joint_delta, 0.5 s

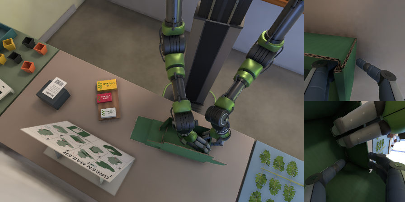R joints -24 12 70 7 -76 -52, 521 83 925, 20 73 -65, 16 63 76, 50, tips 0 -29 145, 12 38 148, -12 37 148. L joints -21 -1 84 -33 -84 -62, 468 122 883, 20 -17 -96, 4 99 -16, 11, tips 0 12 142, 12 -16 145, -12 -16 145. Torso joints 827. Base. Camera 820 -75 1936, -42 -13 -90, -30 95 1

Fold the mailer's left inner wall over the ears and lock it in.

R500509465492515500487t500500500i500478496m500479497 L511498504500504489540t500523503i500482502m500482501 T499 B500500500
